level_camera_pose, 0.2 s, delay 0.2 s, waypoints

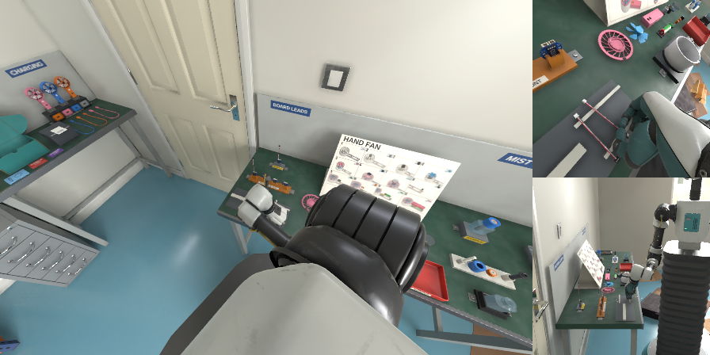R 26 732 348, -26 95 14, 95 28 -13, 0, tips 17 38 106, 19 52 108, 7 44 69, -10 41 61, -22 40 55. Base. Head -48 52. Camera 1540, 0 79 61, 100 0 0
R507683337474595514595528487000t500500500i500500500m500500500r500500500l500500500 B500500500 E500500

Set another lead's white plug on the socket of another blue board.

R507683337474595514595528487004t500494500i499509500m499500505r500499505l500500503 B500501500
